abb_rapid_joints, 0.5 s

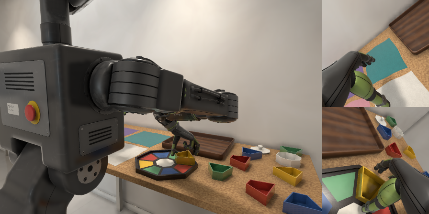R joints 77 23 -96 94 -134 101 -57, 516 -128 52, 0 0 -100, 63 -77 1, 90, tips 15 -6 124, 24 100 125, 6 99 125, -10 41 64, -22 40 57. L joints 55 32 -33 106 37 -102 37, 546 197 210, 0 0 -100, -100 0 0, 96, tips 15 12 123, 21 -106 124, 4 -106 125, -13 -107 122, -28 -104 102. Torso joints 412. Base. Camera -263 -453 386, 86 49 -14, 50 -87 1
T_ROB_R: MoveAbsJ [77.2,23.2,-95.8,94.4,-133.9,101.3,-56.6], vmax, fine, tool0;
T_ROB_R: g_MoveTo 90.1;
T_ROB_R: Set_thumb [14.7,-5.9,124.4];
T_ROB_R: Set_index [24.2,99.6,125.4];
T_ROB_R: Set_middle [6.3,98.9,125.5];
T_ROB_R: Set_ring [-9.8,40.9,64.2];
T_ROB_R: Set_little [-21.6,40.2,57.1];
T_ROB_L: MoveAbsJ [55.2,31.7,-33.0,105.7,37.0,-102.1,37.0], vmax, fine, tool0;
T_ROB_L: g_MoveTo 96.0;
T_ROB_L: Set_thumb [15.0,12.0,123.1];
T_ROB_L: Set_index [21.1,-105.6,124.2];
T_ROB_L: Set_middle [4.0,-106.2,125.3];
T_ROB_L: Set_ring [-12.6,-106.9,121.5];
T_ROB_L: Set_little [-28.1,-104.4,102.2];
Set_torso [412.2];
Set_base [0.0,0.0,0.0];

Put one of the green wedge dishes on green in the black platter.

T_ROB_R: MoveAbsJ [82.3,36.0,-97.5,107.2,-134.5,93.5,-69.3], vmax, fine, tool0;
T_ROB_R: g_MoveTo 90.5;
T_ROB_R: Set_thumb [14.9,-5.2,124.5];
T_ROB_R: Set_index [24.0,98.9,125.4];
T_ROB_R: Set_middle [6.2,98.9,125.4];
T_ROB_R: Set_ring [-9.8,39.9,65.8];
T_ROB_R: Set_little [-21.5,39.3,58.6];
T_ROB_L: MoveAbsJ [55.3,31.7,-33.0,105.7,37.0,-102.1,37.0], vmax, fine, tool0;
Set_base [-0.2,0.1,0.0];
